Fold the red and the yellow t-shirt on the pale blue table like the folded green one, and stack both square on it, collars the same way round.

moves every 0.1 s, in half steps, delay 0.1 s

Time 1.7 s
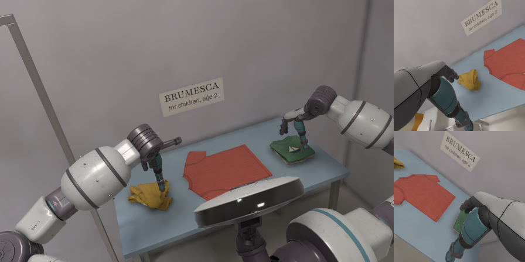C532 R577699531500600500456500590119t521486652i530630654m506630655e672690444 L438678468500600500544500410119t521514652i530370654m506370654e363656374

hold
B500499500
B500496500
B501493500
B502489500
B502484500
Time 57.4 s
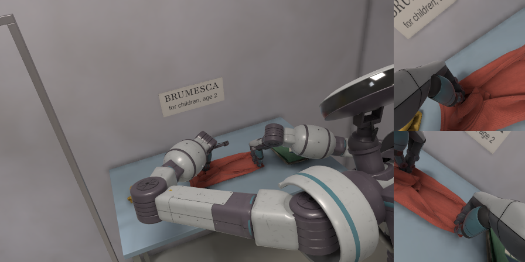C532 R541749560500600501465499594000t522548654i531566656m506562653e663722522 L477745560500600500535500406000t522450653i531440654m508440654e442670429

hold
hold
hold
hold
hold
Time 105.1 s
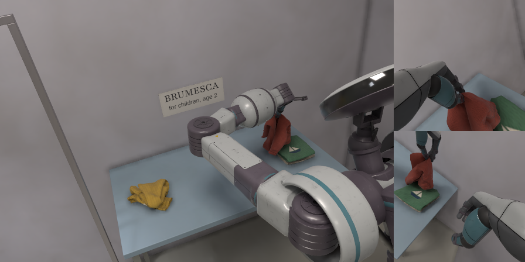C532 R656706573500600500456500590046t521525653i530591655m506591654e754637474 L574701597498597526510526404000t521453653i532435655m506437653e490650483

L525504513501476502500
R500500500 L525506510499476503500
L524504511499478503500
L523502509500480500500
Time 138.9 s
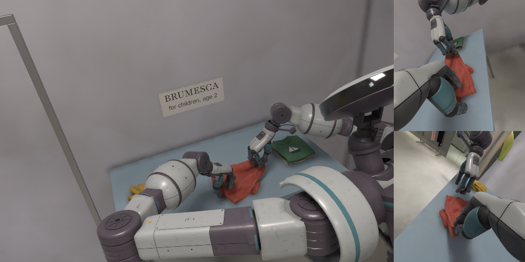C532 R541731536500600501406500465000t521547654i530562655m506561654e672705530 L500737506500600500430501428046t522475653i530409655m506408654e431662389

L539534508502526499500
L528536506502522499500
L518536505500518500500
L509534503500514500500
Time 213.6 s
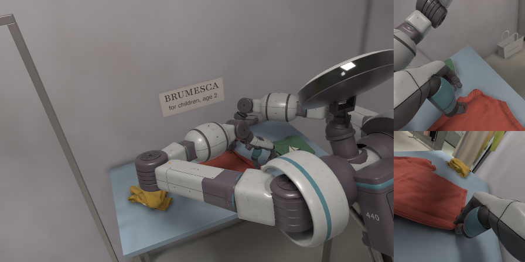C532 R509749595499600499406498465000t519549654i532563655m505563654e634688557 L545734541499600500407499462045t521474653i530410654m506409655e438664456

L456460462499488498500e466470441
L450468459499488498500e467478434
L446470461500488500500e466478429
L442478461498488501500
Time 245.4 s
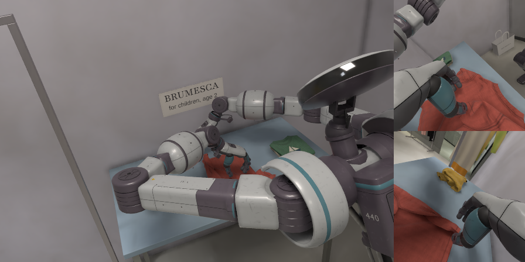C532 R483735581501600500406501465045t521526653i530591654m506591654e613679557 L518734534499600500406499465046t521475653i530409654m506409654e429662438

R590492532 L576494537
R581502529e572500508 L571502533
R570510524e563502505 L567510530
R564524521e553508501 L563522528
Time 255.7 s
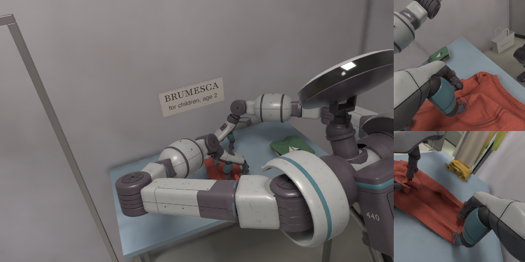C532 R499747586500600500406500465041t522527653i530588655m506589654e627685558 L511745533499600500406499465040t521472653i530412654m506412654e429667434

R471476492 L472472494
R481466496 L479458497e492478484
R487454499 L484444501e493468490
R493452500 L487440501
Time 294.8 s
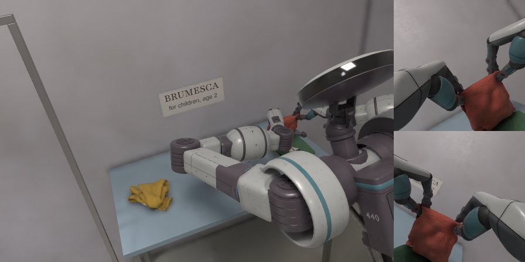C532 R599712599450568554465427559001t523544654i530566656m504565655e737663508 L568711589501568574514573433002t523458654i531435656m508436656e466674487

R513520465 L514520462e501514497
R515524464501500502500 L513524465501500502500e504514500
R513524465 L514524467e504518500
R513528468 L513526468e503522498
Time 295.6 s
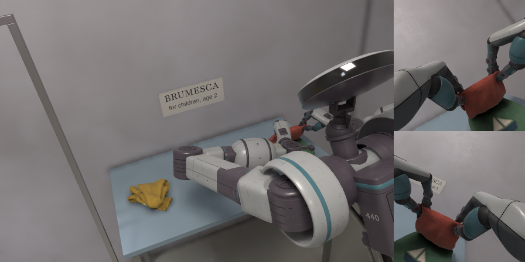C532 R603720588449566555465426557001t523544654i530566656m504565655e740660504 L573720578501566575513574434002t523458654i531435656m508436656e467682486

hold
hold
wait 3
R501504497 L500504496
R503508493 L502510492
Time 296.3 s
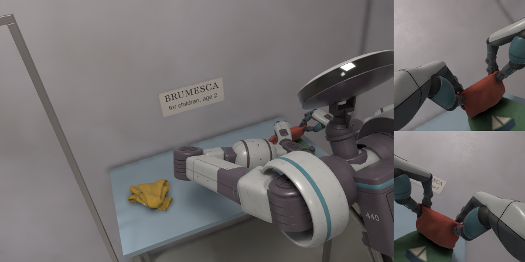C532 R604721587449567555465426558001t523544654i530566656m504565655e740660504 L573720577500566575513574434002t523458654i531435656m508436656e467682486

R505516485 L503516486
R506520480 L507520481
R508526476 L508526476e502516496
R509528473 L509528473e505516497
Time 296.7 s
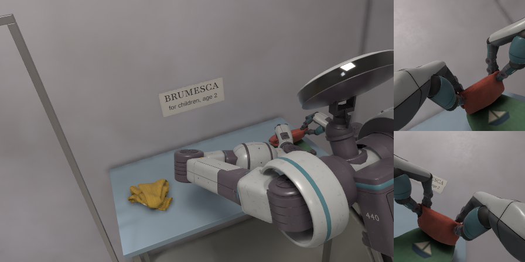C532 R605724583449566555465426557001t523544654i530566656m504565655e740660503 L574725574500566575513574434002t523458654i531435656m508436656e468685486

R510530472 L508528471e505518497
R510530472 L509530470e504524495
R512530471 L511530469e507524496
R512530471 L512528471e507522496
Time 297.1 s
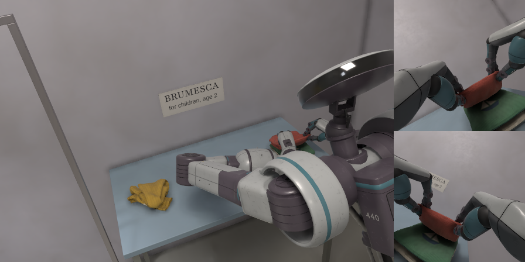C532 R607731578449566555465426558001t523544654i530566656m504565655e741660502 L576731568500566575513574434002t523458654i531435656m508436656e469690485

R511526474 L510526472e507520496
R509522477 L508524476e505520497
R507516481 L506516484e503514498
R504510488 L504512488e503510498
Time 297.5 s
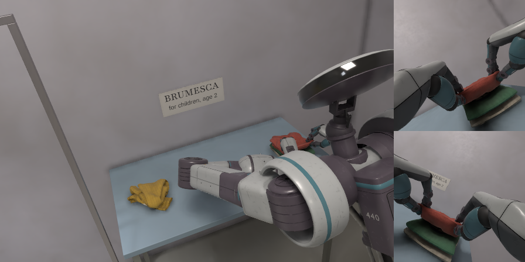C532 R609735573449566555465426558001t523544654i530566656m504565655e741661502 L578735563500566575513574434002t523458654i531435656m508436656e470694484

R503504493 L503504493
hold
hold
hold
R503506501 L502506499
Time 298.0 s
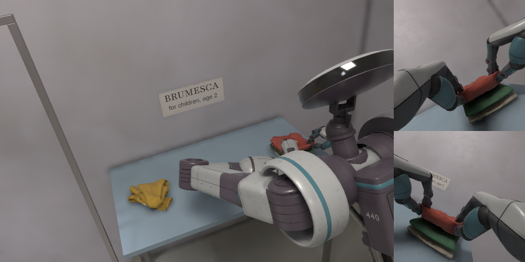C532 R609736572449566555465426558001t523544654i530566656m504565655e741660502 L578736562500566575513574434002t523458654i531435656m508436656e471694484

R504512500 L503512498
R505516497 L505518497
R505516497 L504514500
L502510499
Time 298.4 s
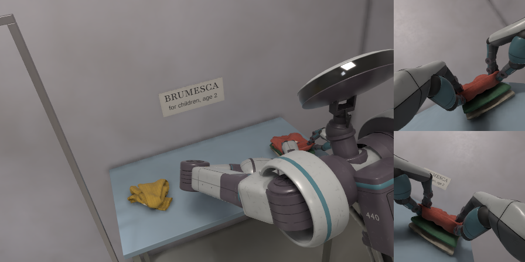C532 R610739571449566555465426558001t523544654i530566656m504565655e741661502 L579739562500566575513574434002t523458654i531435656m508436656e472696484

hold
hold
L500500500
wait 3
Rt502532487i498477490m502491495 Lt502468487i498522490m499510494
Rt500514494i499493496m502502498 Lt500484494i499503498m498498497
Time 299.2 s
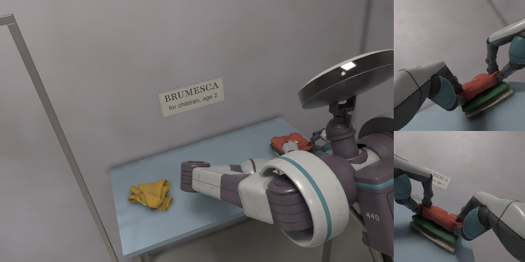C532 R610739571449566555465426558001t523544654i530566656m504565655e741662502 L579739562500566575513574434002t523458654i531435656m508436656e472697484

R501500502t499494499i499512499m501514500 L500498500t499504499i499487500m499489498
Rt499486500i499517500m501520500 Lt499512500i500483500m500482500
Rt499484500i499521499m500518499 Lt499515501i500479500m500482500
Ri500513499m500510500 Li500487498
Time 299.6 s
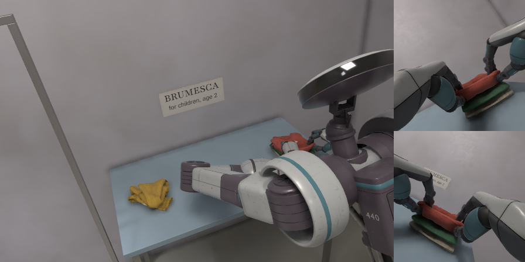C532 R610739572449566555465426558023t522537653i530579655m506581655e741661502 L579739562500566575513574434020t522462653i530421656m506422654e472697484

Rt499495500i500504499m500502500 Lt499510501i500496499m500495500
Ri500498500 Li500502499
Lt499508500m500501500
Lt499508500
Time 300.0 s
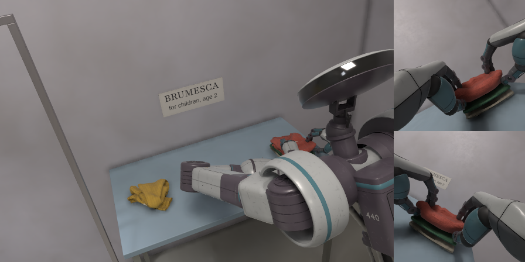C532 R610739572449566555465426558035t521530653i530586655m506586654e741661502 L579738562500566575513574435033t522468653i530414655m506414655e472697484

hold
R500498500 Lt499507501
L500502500
Lt499506502
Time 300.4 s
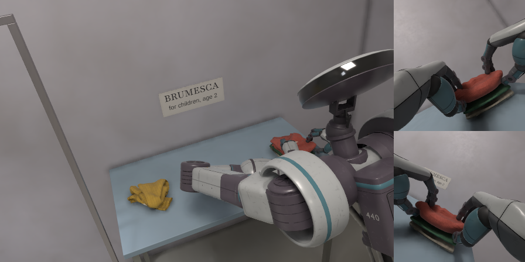C532 R610739572449566555465426558035t521530653i530585655m506586654e741661502 L579738562500566575513574435035t522470652i530414655m506415654e472697484

R499498503t500501500 L500502500
L498502501
L499500503
R500500500 Lt499505501e500492504
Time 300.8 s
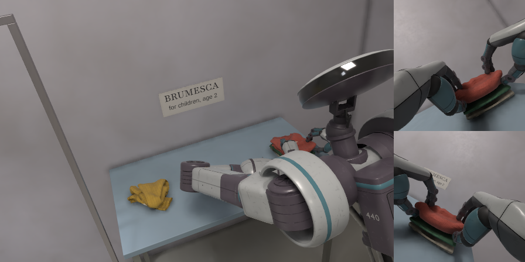C532 R610738572449566555465426558035t521530653i530585655m506586654e741661502 L579738562500566575513574434036t522471654i530414655m506415654e471696484

R500498500
hold
R498498501 L498502501t499503500
L498500501
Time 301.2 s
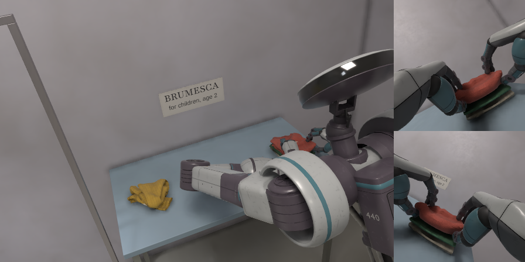C532 R610738572449566555465426558034t521531653i530585655m506586654e741661502 L579738562500566575513574434036t521471654i530414655m506415654e471695484

Lt499503500
Lt499502500
hold
Lt499501500
hold
R502500496 L502500496t499501500
R505500490 L505500490t499500500
R509498477497498499500 L510500479497500499500t499500500
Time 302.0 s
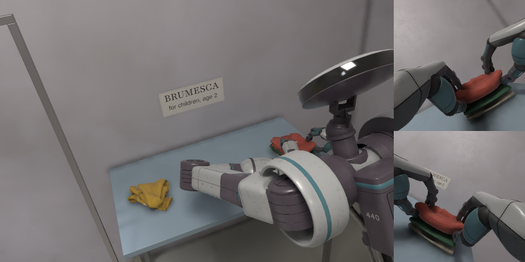C532 R610738571449566555465426558034t521531653i530585655m506586654e741661501 L579738562500566575513574434036t521471653i530414655m506415654e472696484

R513496465 L514498467e504506502
R515494457497500499500 L516494459497500499500e507506503
R516494454496500498500 L518492455497500499500t500499500e507508503
R515486457495500496500 L517486456492500498500e506506501
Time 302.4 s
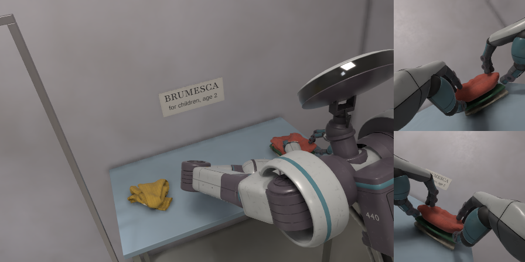C532 R613737564449568554465427559034t521531653i530585655m506586654e743655498 L582737555501568574513573433035t521470653i530414655m506415654e473697484

R514478460491500494500 L516480459489500498500t501499500e505500504
R513468465488500493500 L514468467487500499500e504492507
R510462472488500493500 L511462474489500498500e503488508
R506462480492500495500 L509462480489500498500e503486508
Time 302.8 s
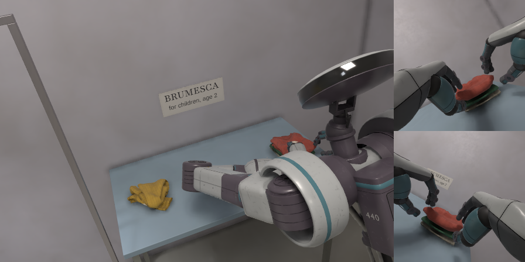C532 R616732556452573549462433563034t521531653i530585655m506586654e746645493 L585733547502573569514568428035t521470653i530414655m506415654e473696485

R503470486493500497500 L506470487e502488506
R503482493e505482485 L503480493496500500500
Re507494488
hold
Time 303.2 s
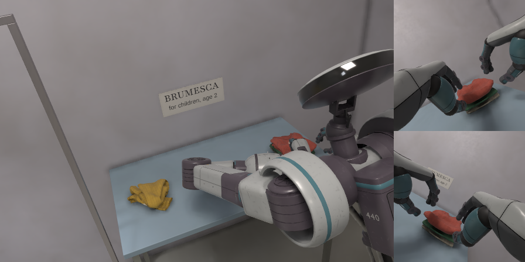C532 R617727553454576546461436566034t521531653i530585655m506586654e747641490 L586727544502576565515564425035t521470653i530414655m506415654e473695486

hold
R500500500
Rt506502501i500505501m500501500
Rt535519497i502528500m500516504
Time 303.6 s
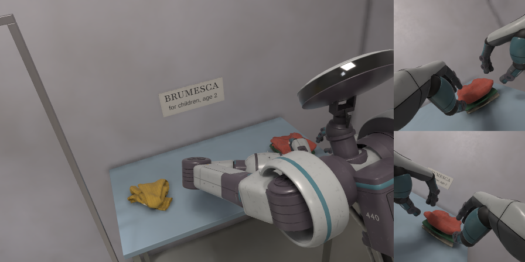C532 R617727554454576546461436566035t522531653i530586655m506586654e747641489 L586727544502576565515564425035t521470653i530414655m506415654e473695486

Rt559542482i504561489m499551503
Rt559564461i506573475m500585485
Rt527573447i506558471m501581471
Rt496560454i504534474m501554467
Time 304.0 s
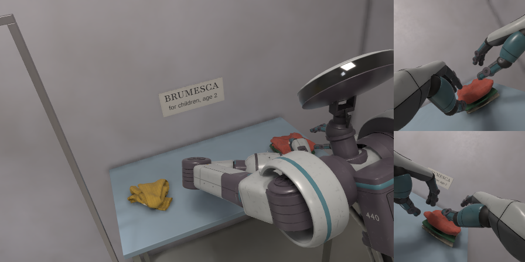C532 R617727554454576546461436566052t591591619i535661635m505667646e747641489 L586727544502576565515564425035t521470653i530414655m506415654e473695486

Rt483537470m501523480
Rt487515489i501507492
Rt492504499
Rt496501501
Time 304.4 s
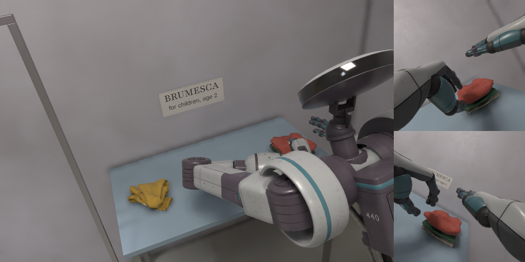C532 R617727554454576546461436566035t575627591i537676620m506690626e747641489 L586727544502576565515564425035t521470653i530414655m506415654e473695486

Rt498500501e504504495
Rt499500500e507512488
hold
Re507512488
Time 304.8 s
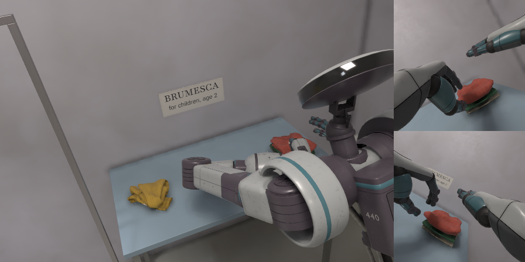C532 R617727554454575546461436566035t572628592i538677620m506690626e748643488 L586727544502576565514564425035t521470653i530414655m506415654e473695486

hold
Re505512490
hold
Re507510488
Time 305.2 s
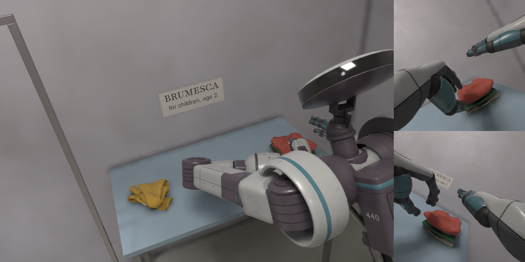C532 R617727554454576546460436565035t572628592i538677620m506690626e748645486 L586727544502576565515564425035t521470653i530414655m506415654e473695486

Re507514486
hold
Re505512490
hold
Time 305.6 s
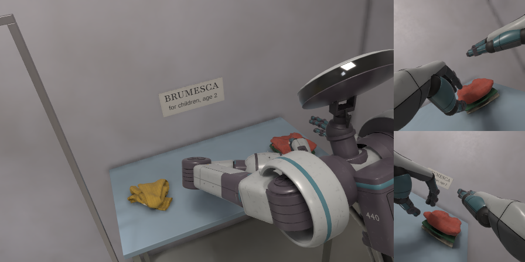C532 R617727553454576546460436566035t572628592i538677620m506690626e749647484 L586727544502576565515564425035t521470653i530414655m506415654e473695486

R501500502e506514487
Re507512486
hold
Re503512491
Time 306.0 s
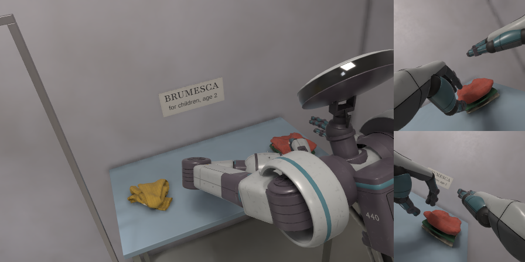C532 R617727554454576546460436565035t572628592i538677620m506690626e750650482 L586727544502576565515564425035t521470653i530414655m506415654e473695486

Re504516488
Re504516488
Re502516489
Re506518484
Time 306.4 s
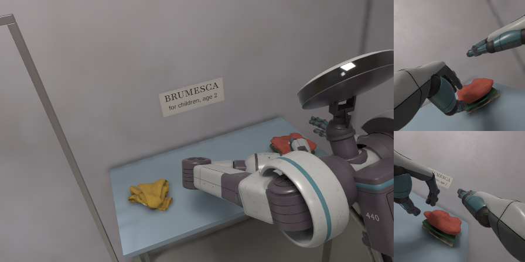C532 R617727554454576546460436565035t572628592i538677620m506690626e751653480 L586727544502576565515564425035t521470653i530414655m506415654e473695486

R500500500
R499502498498500501500e503516486 Le500502500
R499500498e506516487
Re504520483 Le500500500
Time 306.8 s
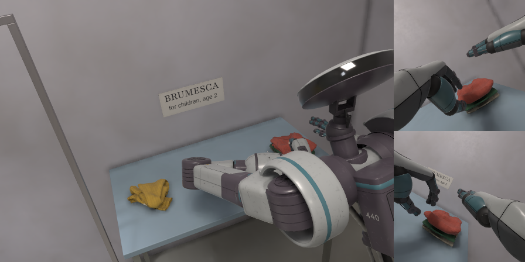C532 R617727554454576546460436566035t572628592i538677620m506690626e752656477 L586727544502576565515564425035t521470653i530414655m506415654e473695486

Re504520481
R500500500e504520483 Lm500499500
R500500500500498500500e502518484 L496496500t500504500i500496500m500496500
R499496503499496498500e503510486 L490488499497500499500t500505500m500495500
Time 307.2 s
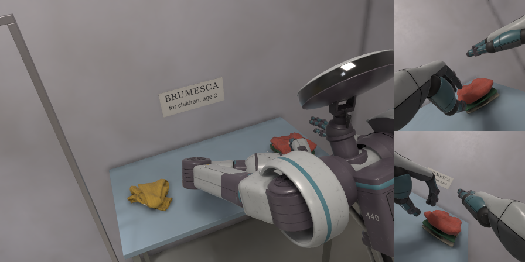C532 R617727554454576546460436565035t572628592i538677620m506690626e753660474 L586727544502576565514564425036t521470653i530414655m506414654e473695486

R499492506499492498500e503506486 L476476496492498498500i500496500
R497488507499488498500e504500488 L463462495487498499500
R497484509500484496500e503496491 L453452494486498500500
R495480510500482496500 L446442494486498500500
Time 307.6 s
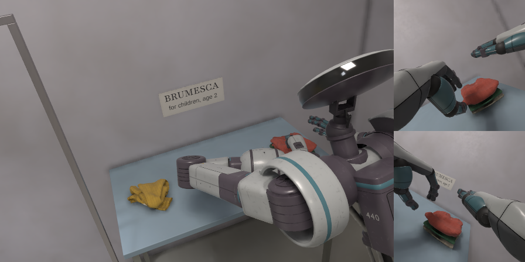C532 R616725555452577542454437562035t572628592i538677620m506690626e753660471 L579720543502580559516558420044t521474653i530410655m506410654e467689483

R496480512500482496500 L441442493483498499500e445444471
R496482512498482497500 L439444494481498500500e443440468
R494482513497480495500 L439446494481498500500e446442464
R494482513498480494500 L437452495483498499500e447448458
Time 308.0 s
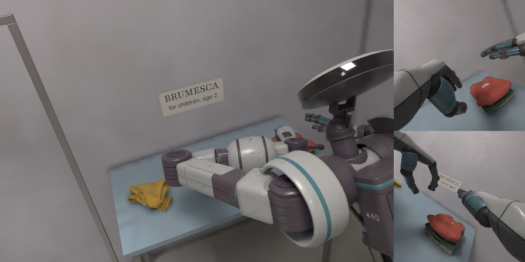C532 R615721557449579535443439556035t572628592i538677620m506690626e753658472 L567709541502587549517548414044t521474653i530410655m506410654e456677477

R496486512498480494500 L436460496483498499500e446450454
R495490510498480497500 L436468496483498499500e451456451
R495492510498482497500 L434476497484498501500e455462448
R495496510500484496500 L434488497484498501500e454470444
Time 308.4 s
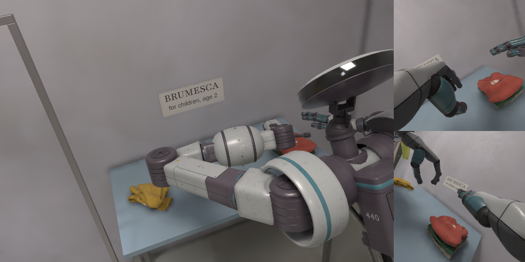C532 R614719559448581527434442548035t572628592i538677620m506690626e752655476 L554703539502592538518538409044t521474653i530410655m506410654e445668467

R495498510500486496500 L432494499486498500500e456476440
R494500509501486497500 L431496497487498499500e459482436
R494502509500488500500 L430498495490498499500e459484433
R494502509500488500500 L428498496490498499500e460484431
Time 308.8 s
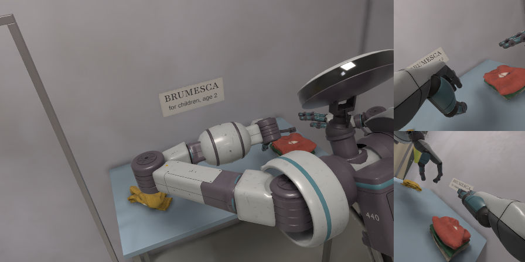C532 R613719560447582522429443541035t572628592i538677620m506690626e751655480 L540702538501595530519529406044t521474653i530410655m506410654e437664454

R495500510502488499500 L427498497490498499500e464482430
R494502509501488497500 L425500498490498499500e467484431
R492502510501488497500 L423500499490498499500e470484431
R491504508501488497500 L423500499490498499500e470486431
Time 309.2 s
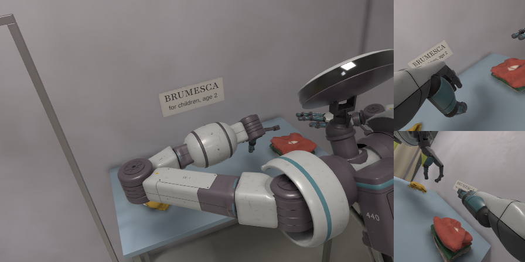C532 R611719562447583518425444534035t572628592i538677620m506690626e750656484 L525702538502597523521522405044t521474653i530410655m506410654e430661440

R491502508502488499500 L422498501492498498500e475484433
R493504507500490500500 L421500499492498498500
R493502507500488500500 L422498501491498501500
R493504507501488497500 L422500501490498499500
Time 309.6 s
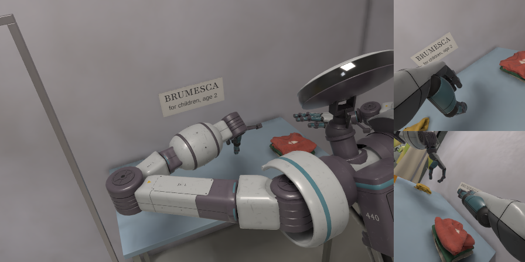C532 R610720563446583514422444527035t572628592i538677620m506690626e748657488 L509702537502599517522516404044t521474653i530410655m506410654e425658427

R492504510501488497500 L420500502490498499500
R491504508501488497500 L418500503490498499500e490484452
R494504506500492500500 L439500501493498500500
R497502502500496500500 L469498501
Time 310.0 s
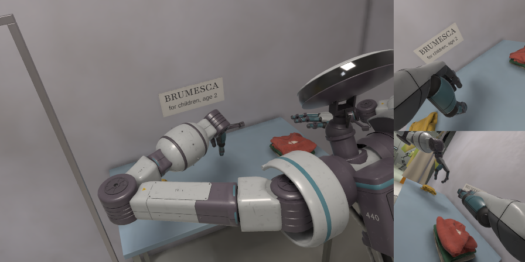C532 R608720565446583510419445521035t572628592i538677620m506690626e746656492 L494701537503599510523510403044t521474653i530410655m506410654e423656417

hold
hold
L497500499
R498502504500496500500 L469500501496500500500
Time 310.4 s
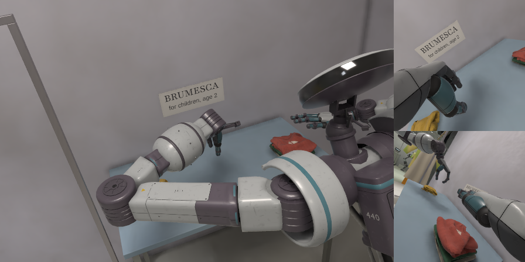C532 R608721565446584510419445521035t572628592i538677620m506690626e746656493 L493701537502599510523509403044t521474653i530410655m506410654e423656416

R494504506502490499500 L437500502493498500500
R490504507502488499500 L419500504490498499500
R490506507501488497500 L418502506490498499500
R492506505501488497500 L419498507490498499500e497488481
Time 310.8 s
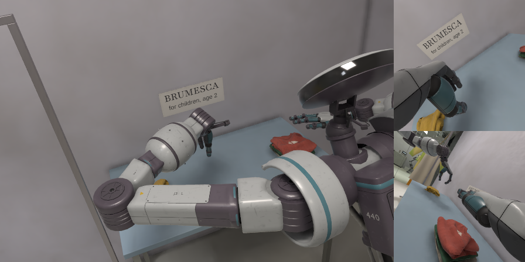C532 R607722566446584507417446514035t572628592i538677620m506690626e744656497 L479702538503600504524503403044t521474653i530410655m506410654e423655411

R493506507501488497500 L421498506490498499500e497488481
R493506507500488500500 L421498506490498499500e499492487
R492504505500488500500 L421498506491498501500e499494487
R493510504501488497500 L423504507491498501500e500496496
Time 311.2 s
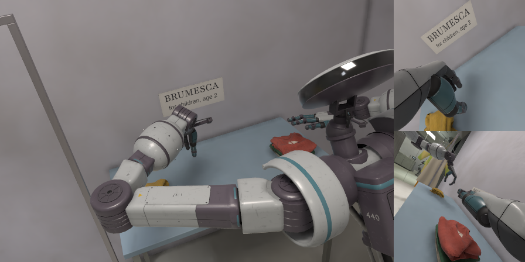C532 R605723567446584502416446506035t572628592i538677620m506690626e741656502 L463701539503600497525496403044t521474653i530410655m506410654e422654408

R493506507501488497500 L424500508491498501500
R492508505501488497500 L426502510490498499500
R493508507502490499500 L426498510490498499500
R492510505502488499500 L428500511490498499500
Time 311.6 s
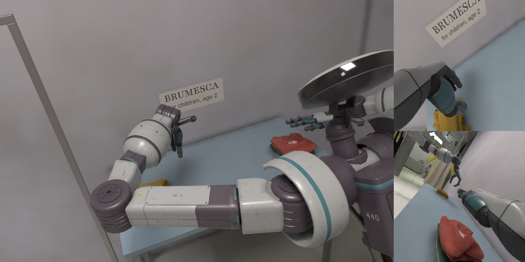C532 R604724568448585499415448499035t572628592i538677620m506690626e738656507 L448701540504599490526489404044t521474653i530410655m506410654e422653409

R493508504501488497500 L428500511491498501500
R493508504501488497500 L431502511491498501500e502492518
R493508504499488498500 L431502511490498499500e502490522
R494512506500488500500 L432504513487496499500
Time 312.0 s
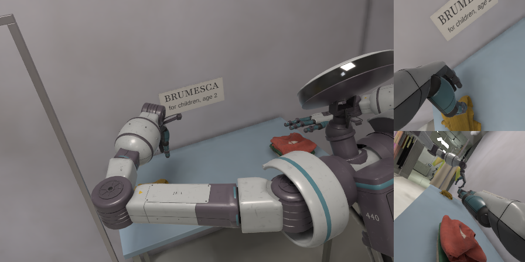C532 R602726568449586495415449491035t572628592i538677620m506690626e735656512 L433702542505598483528482405044t521474653i530410655m506410654e423652412

R493514504500488500500 L434508516486496497500
R493520504500488500500 L435518518486496497500
R495524503500488500500 L435528518486498497500
R495530503500488500500e476498530 L435536518485498495500
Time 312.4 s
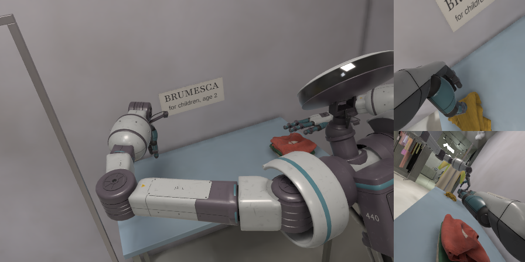C532 R601730569449586490416448484035t572628592i538677620m506690626e731656517 L420705545508596474529472408044t521474653i530410655m506410654e424653421

R495532503499490498500 L434540519485496495500
R494534506499490498500 L436544522486496497500
R495540503499488498500 L438554521484496498500
R495540503500488500500 L440554522484498498500
